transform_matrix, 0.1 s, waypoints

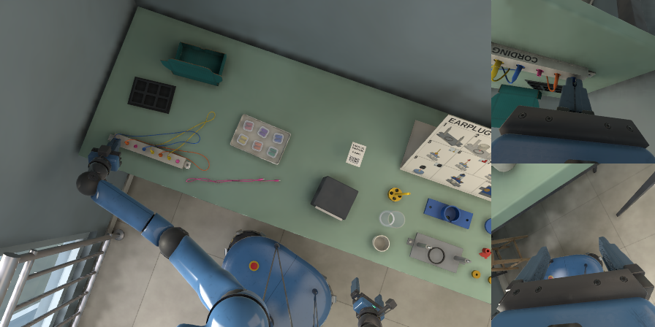R 298 -185 765, 49 8 -87, -2 -99 -10, 94. L 218 843 845, 61 29 -74, -42 91 1, 5. Base. Camera 303 349 2245, 8 6 -99, 57 -82 0
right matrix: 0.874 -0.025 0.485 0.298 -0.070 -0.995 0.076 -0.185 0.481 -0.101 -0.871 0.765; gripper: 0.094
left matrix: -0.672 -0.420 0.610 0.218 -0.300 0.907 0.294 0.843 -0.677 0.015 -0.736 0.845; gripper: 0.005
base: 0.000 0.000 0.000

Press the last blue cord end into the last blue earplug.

right matrix: 0.875 -0.021 0.483 0.298 -0.067 -0.995 0.078 -0.183 0.479 -0.101 -0.872 0.766
left matrix: -0.684 -0.424 0.593 0.217 -0.323 0.905 0.275 0.842 -0.654 -0.003 -0.757 0.830; gripper: 0.000
base: 0.000 0.000 0.001
